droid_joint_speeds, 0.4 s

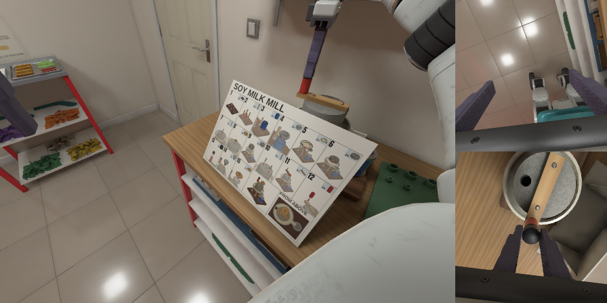R joints 118 51 -98 41 91 -113 139, 505 -539 299, 0 0 -100, -52 86 0, 29. L joints 145 27 -115 86 -43 99 -129, 416 146 372, 0 0 -100, 0 -100 0, 128. Torso joints 398. Base. Head -30 43. Camera 142 -42 493, 63 -37 -68, -50 -87 0

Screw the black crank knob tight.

[-0.03, -0.02, 0.05, -0.03, -0.03, -0.01, 0.93, 1.00, 0.00, 0.00, 0.00, 0.00, 0.00, 0.00, 0.00, 0.00, 0.000, 0.000, 0.000, 0.000, 0.00, 0.00]
